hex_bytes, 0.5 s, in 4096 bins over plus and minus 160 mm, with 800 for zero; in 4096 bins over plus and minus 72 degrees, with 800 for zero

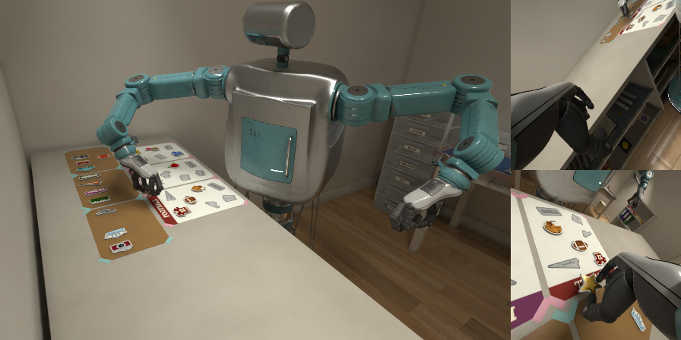R -311 505 864, 0 100 0, 91 0 -41, 16, tips 17 25 107, 17 67 108, 6 45 64. L 388 403 595, 0 100 0, 94 0 33, 28, tips 16 -17 107, 16 -76 107, 6 -44 75. Base. Camera 535, 3 41 91, 100 -7 0

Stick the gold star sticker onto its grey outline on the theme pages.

C8354D8668097FD833FE38018277F57FE7D97E78007FF7F3800800800800800800B49800800800800800800800800800800800800
